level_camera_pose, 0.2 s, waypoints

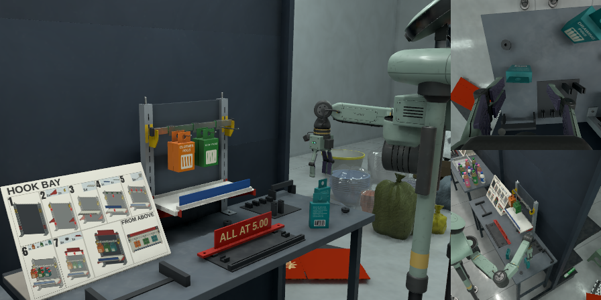R 371 421 1702, 0 100 0, -77 0 -63, 78. Base. Camera 575, 0 19 98, 100 0 0
R593605676500600500423500437078 B500500500

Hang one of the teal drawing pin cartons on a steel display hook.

R595607678500600501423500437078
